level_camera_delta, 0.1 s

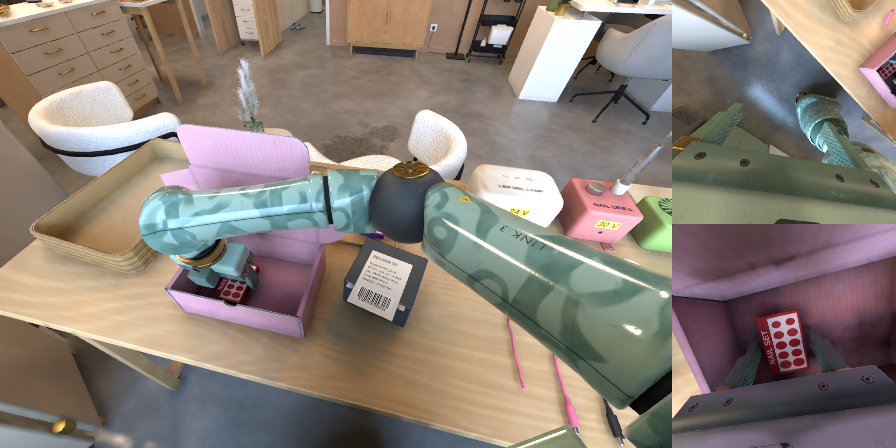R -192 462 289, 5 98 19, 97 0 -23, 68. L -495 179 70, 0 100 0, 97 0 25, 110. Base. Head -15 47. Camera 491, 0 73 68, 100 0 0

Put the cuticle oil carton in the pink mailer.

R501455501500500500500 L500500500 B500500500 E500500
